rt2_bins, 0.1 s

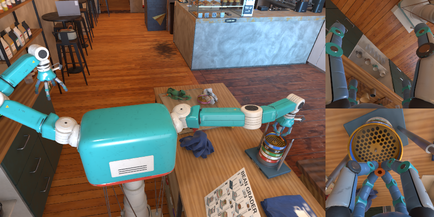R -19 -837 256, 1 1 -100, -51 86 1, 11, tips 0 -12 122, 12 0 122, 0 12 122, -12 0 122. L 332 373 462, 0 0 -100, 0 -100 0, 126, tips 0 73 123, 73 0 123, 0 -73 123, -73 0 123. Base. Camera -755 15 1073, 79 -18 -59, -21 -98 2

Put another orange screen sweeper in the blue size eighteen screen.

0 128 127 121 128 128 128 255 128 128 128 128 128 128 128 128 128 128 128 128 128 128 128 128 128 128 0 128 128 128 128 128 128 128 128 128 128 128 128 128 128 128
